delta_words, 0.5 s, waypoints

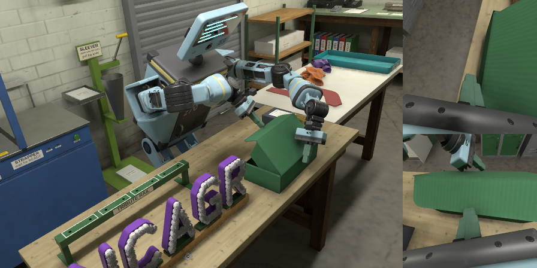R 203 649 1259, 62 74 -25, -38 1 -92, 0. L 361 751 1123, -27 84 -47, -75 12 65, 0. Base. Camera 829, -4 47 88, 100 7 0

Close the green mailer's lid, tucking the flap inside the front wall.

R right 1 tipleft 1 open 1 L left 6 down 4 away 4 tipnear 2 tipright 2 open 1 B500501500
